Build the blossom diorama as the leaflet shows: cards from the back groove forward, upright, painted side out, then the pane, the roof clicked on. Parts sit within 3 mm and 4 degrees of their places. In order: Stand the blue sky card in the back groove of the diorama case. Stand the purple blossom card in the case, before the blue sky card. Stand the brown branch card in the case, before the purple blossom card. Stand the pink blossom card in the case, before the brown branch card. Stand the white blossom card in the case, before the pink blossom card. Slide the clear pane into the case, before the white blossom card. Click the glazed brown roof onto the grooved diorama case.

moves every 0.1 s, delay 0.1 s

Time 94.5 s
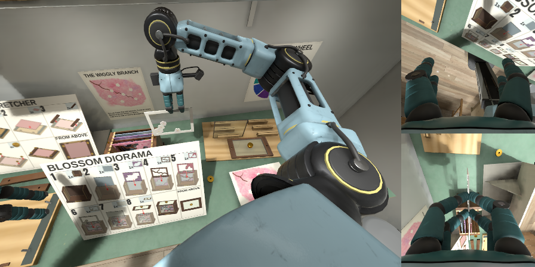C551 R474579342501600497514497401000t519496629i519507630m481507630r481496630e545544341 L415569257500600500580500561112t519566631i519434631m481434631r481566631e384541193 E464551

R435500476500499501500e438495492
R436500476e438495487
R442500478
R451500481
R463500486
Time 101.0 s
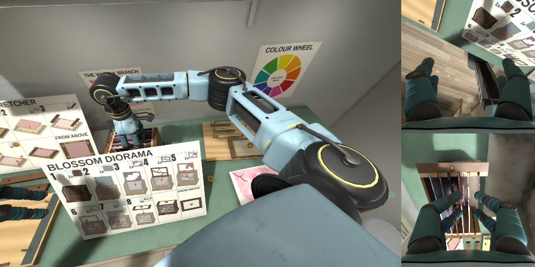C551 R440607331500600498516498401022t519481631i519519631m481519631r481481631e517553335 L415569257500600500580500561112t519566631i519434631m481434631r481566631e385541193 E464551

R512473504
R525477508500501500500
R538485512
R551494517
R560499520500501500500
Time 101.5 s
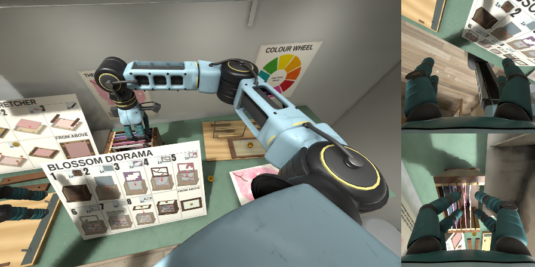C551 R451600336499600498515499401023t519480631i519519631m481520631r481481631e528550339 L415569257500600500580500561112t519566631i519434631m481434631r481566631e385541193 E464551

R565502522500502499500
R567503522
R567503522
R566503522500501499500
R566503522500501499500
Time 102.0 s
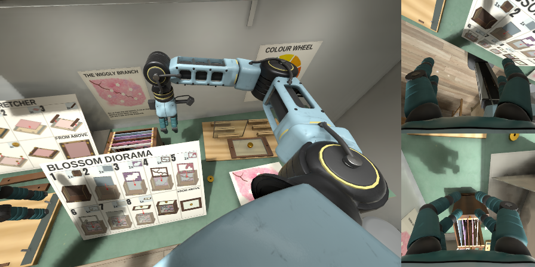C551 R474600344499600499513499401023t519480631i519519631m481520631r481481631e549551341 L415569257500600500580500561112t519566631i519434631m481434631r481566631e384541193 E464551

R567503522500502499500
R567503522
R567503522500502499500
R567503522
R567503522501501499500
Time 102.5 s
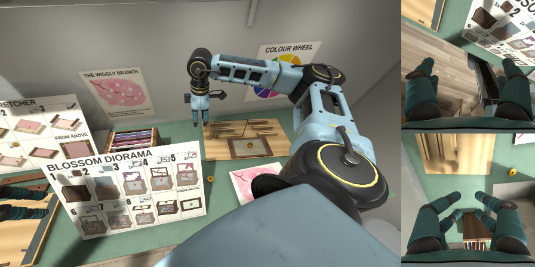C551 R504602355499600499511499401023t519480631i519519631m481520631r481481631e578552333 L415569257500600500580500561112t519566631i519434631m481434631r481566631e384541193 E464551

R566503522501501499500
R566503522501502499500
R564503521
R561504520
R551508516501501499500
